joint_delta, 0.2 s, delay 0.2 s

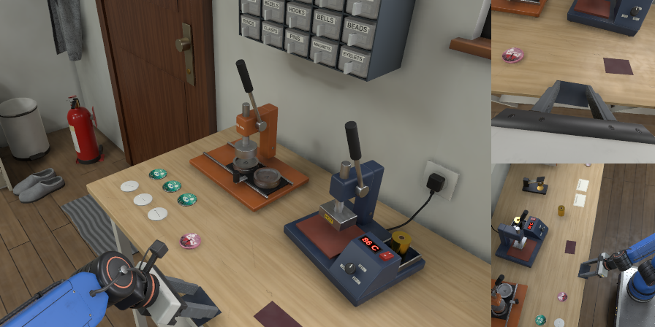R joints -34 -21 132 -40 39 -118, 715 99 17, 69 -2 -73, -3 -100 0, 66. Camera 412 -406 779, 54 63 -56, 76 -65 0

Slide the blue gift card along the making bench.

R500498493519511481540
